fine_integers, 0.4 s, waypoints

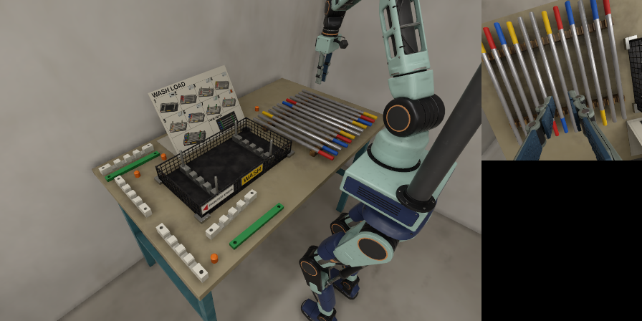R 478 -296 254, 0 0 -100, -1 100 0, 28. Base. Camera -90 765 752, 55 -53 -65, -70 -71 -1
47752,-29558,25364,-179,31402,68,2751,0,0,0

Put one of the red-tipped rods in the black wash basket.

48184,-43835,20500,-175,31399,-110,2751,-11,5,-1
